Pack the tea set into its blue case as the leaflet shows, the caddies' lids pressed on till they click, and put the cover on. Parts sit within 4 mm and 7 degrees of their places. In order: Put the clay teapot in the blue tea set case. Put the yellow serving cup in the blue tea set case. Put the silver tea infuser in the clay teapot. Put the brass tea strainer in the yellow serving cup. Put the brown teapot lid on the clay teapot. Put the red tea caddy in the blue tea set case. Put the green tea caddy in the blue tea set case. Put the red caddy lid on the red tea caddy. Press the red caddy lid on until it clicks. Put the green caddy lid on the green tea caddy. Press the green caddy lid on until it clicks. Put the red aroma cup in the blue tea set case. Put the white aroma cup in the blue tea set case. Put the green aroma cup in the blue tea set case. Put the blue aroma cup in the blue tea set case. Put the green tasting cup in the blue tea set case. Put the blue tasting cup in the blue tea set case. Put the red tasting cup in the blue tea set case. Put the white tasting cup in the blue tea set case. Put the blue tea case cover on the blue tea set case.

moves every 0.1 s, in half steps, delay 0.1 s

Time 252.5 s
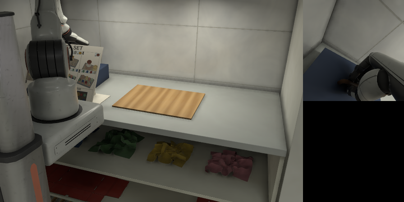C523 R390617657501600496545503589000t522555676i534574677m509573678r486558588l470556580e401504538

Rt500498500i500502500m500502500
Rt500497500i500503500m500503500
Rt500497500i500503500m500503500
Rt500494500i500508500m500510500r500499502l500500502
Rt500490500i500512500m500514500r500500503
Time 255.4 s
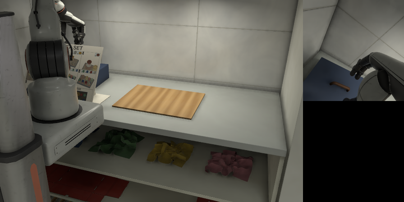C523 R388589651501600496545503589069t521521676i534612678m509612678r486557594l470555585e403491526

done
